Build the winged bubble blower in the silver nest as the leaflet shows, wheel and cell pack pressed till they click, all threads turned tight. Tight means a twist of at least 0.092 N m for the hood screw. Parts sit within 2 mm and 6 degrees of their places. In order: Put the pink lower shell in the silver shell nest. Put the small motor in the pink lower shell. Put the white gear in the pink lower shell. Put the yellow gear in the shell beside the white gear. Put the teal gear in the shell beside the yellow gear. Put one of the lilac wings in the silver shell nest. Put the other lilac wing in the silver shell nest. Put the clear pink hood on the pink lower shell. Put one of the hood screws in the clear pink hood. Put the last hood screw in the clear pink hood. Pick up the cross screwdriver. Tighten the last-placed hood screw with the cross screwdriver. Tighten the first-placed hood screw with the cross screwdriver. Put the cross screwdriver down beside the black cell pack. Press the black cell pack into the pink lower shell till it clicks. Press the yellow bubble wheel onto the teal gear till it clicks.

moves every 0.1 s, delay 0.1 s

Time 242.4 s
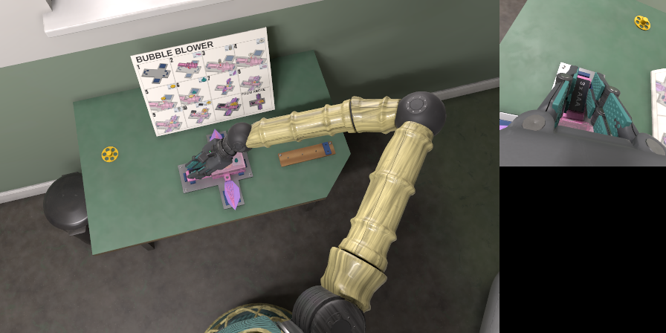C570 R453835367434574483476501597025e598739367

hold
hold
R500505500500500499510
R500502500
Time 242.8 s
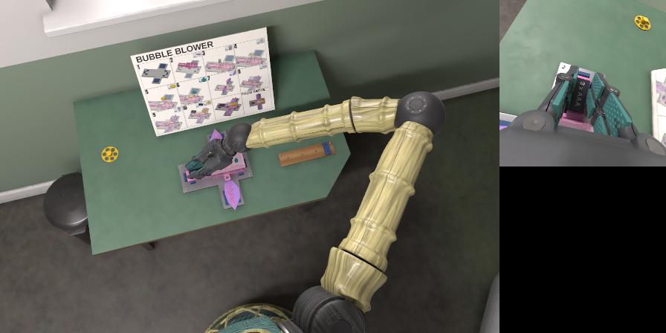C570 R452835367435574483476501597026e597739367

R500502500500500500500
hold
hold
hold
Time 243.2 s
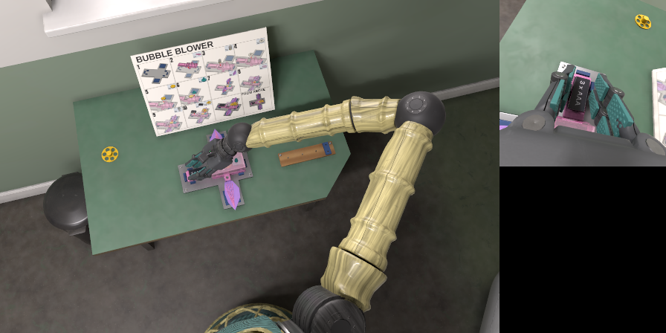C570 R453836368435574483476501597035e597740367

hold
hold
R499487500
R496474500
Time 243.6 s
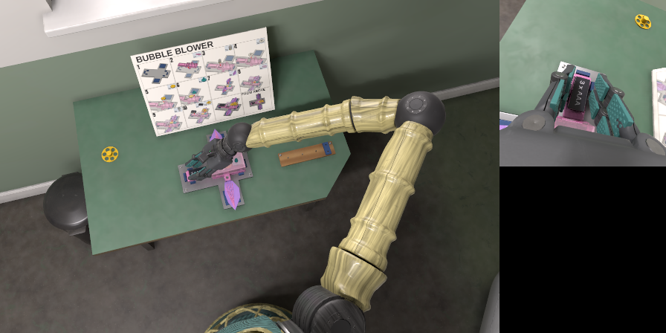C570 R453834368435574483476501597035e598739367

R482469503
R465473508500500500520
R450482512
R442489514500500501500
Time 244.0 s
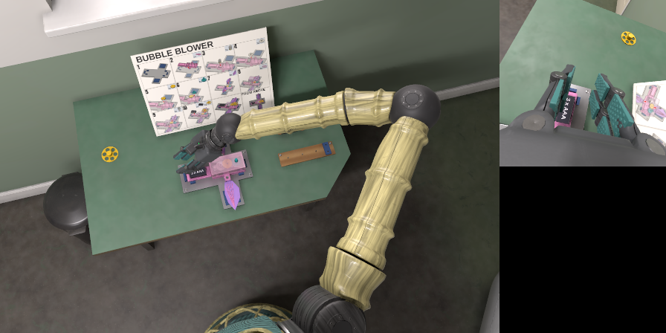C570 R439823371435574483476501597053e587733371

R438493514
R437496515500500501500
R436498515
R437501515
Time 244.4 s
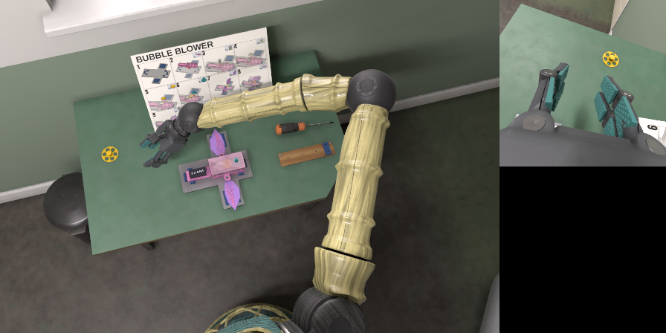C570 R413821377435573482475502597055e561732379

R437504515501501502500
R438507515e441513506
R443511514e447515503
R452515512500500501500e454517501
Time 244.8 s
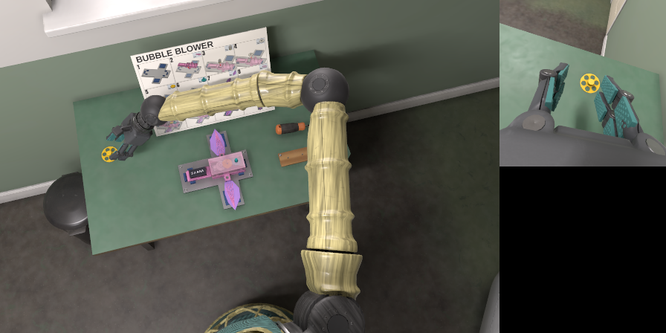C570 R386824384434573482475502597055e535737382

R468519509e468517500
R483519505e483514500
R495513502501501501500
hold
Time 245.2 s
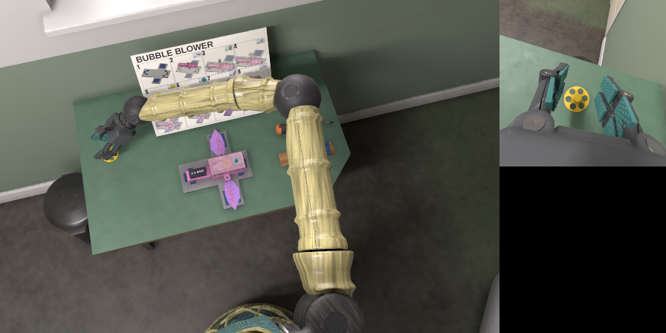C570 R377831386433572481475502597055e525744382

hold
hold
R501507501500500500475
R501515501
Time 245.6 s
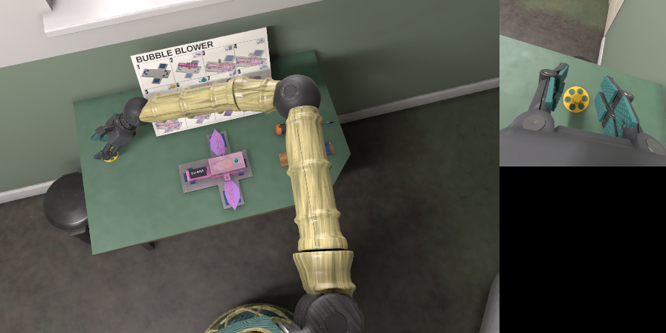C570 R377832386433572482475501597055e526744382

R501519501
R500518500
R500514500
R500509499
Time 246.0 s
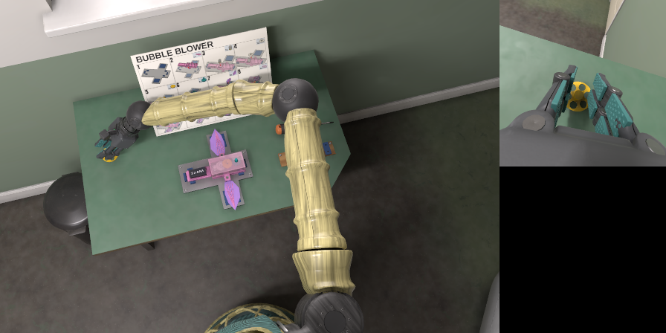C570 R377839387433572482475502597030e525749382

R500505499
hold
hold
R500499500501501500478
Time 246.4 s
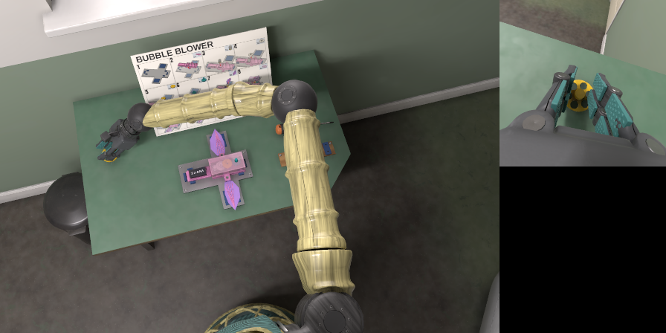C570 R377841387433572482475501597030e525750382

hold
R500499499500500500500
hold
hold
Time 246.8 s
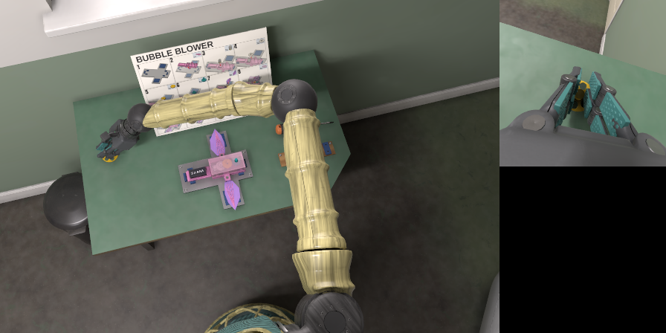C570 R377840387433572483476501597016e524749382

R500501500
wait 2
R500488500
R500474500
R500464500
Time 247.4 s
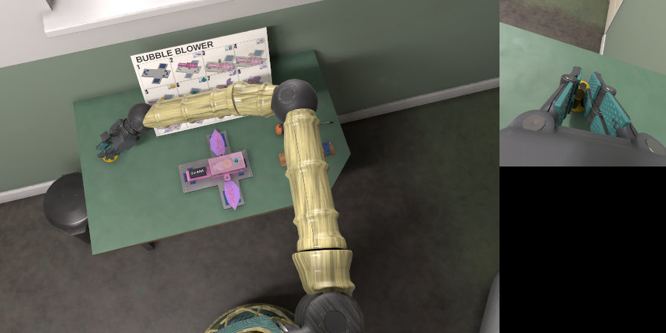C570 R377837387433572483476501597016e526746382

R502463499
R515466497500501500500e518475499
R531470496500502500500e533471498
R548478496500503500500e547474497
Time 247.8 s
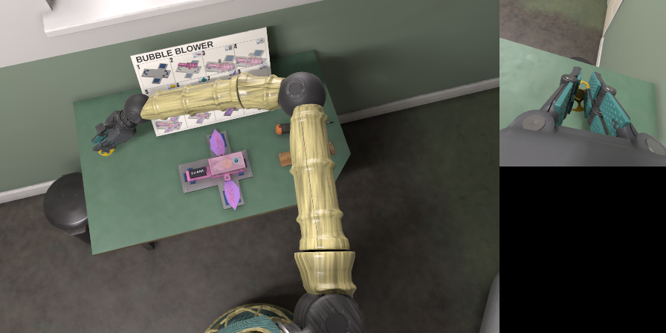C570 R382822386432572484477500597016e534735381

R558487494499503500500e555479495
R562493494499504500500e558484493
R564495493499504499500e560486490
R565496493500504499500
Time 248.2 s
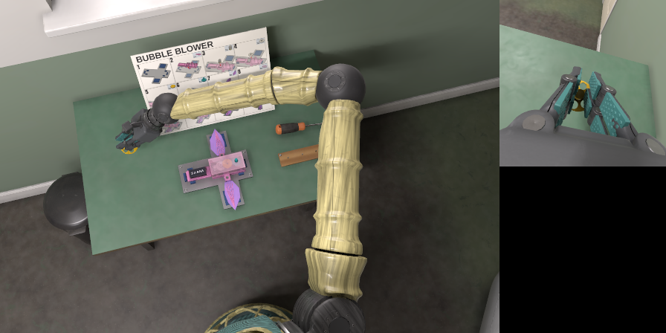C570 R407817384431571488483500599016e559726378

R565497493500504499500
R564499493499504499500
R564500493499504499500
R565501493500504500500
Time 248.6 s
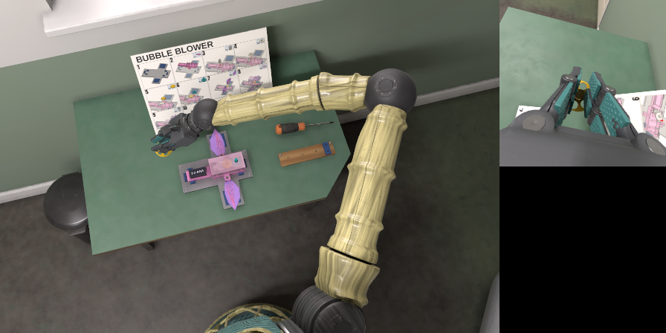C570 R434816381431572492490501599016e587725370

R564503493500504500500
R560504493499504499500
R555505494499503499500
R551506494500503499500
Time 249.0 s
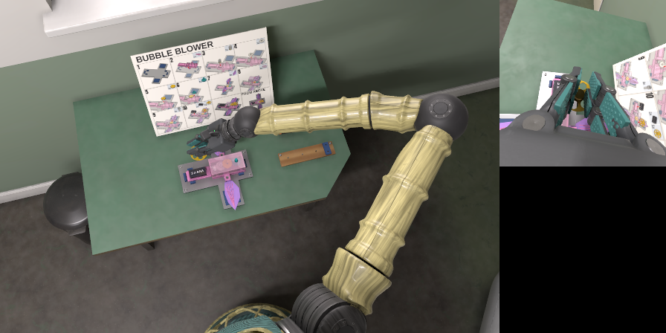C570 R461816378430571497496501600016e616737355

R548507495500503499500
R542508496500503499500
R532511496
R520511498500501499500
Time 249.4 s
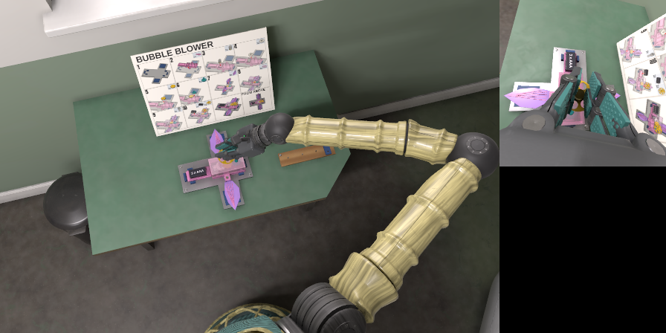C570 R480819376430571500500501600016e634756340

R509507499
hold
hold
hold
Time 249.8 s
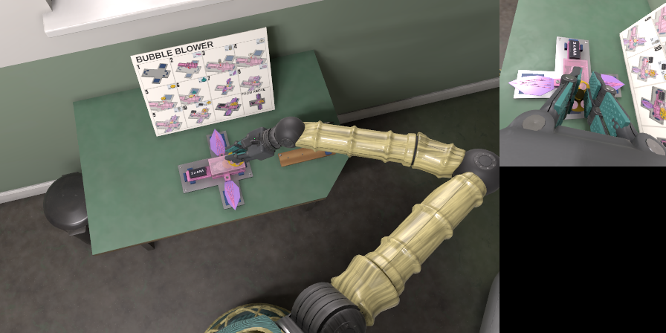C570 R484822375431572500501501600016e636758338

R500501500
R500504500
R500505500
R500505500500500501500
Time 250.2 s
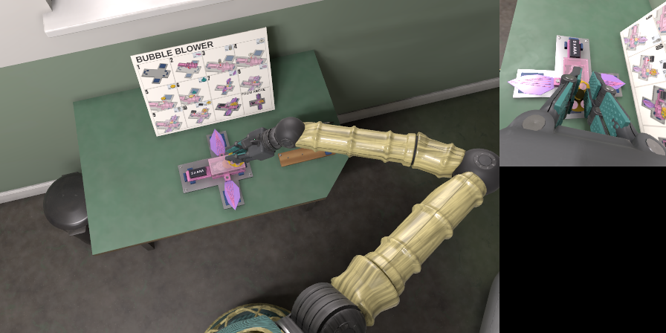C570 R484823376431572500501501600016e636758338

R500505500
R500506500
R499505500
R499505499
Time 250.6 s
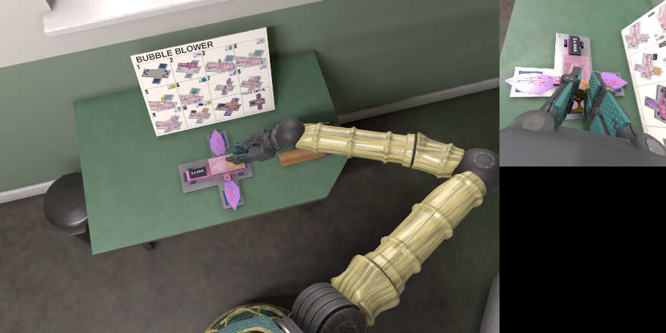C570 R484825376430571500501501600016e636758338

R500504499
hold
hold
R500503500
R500506500
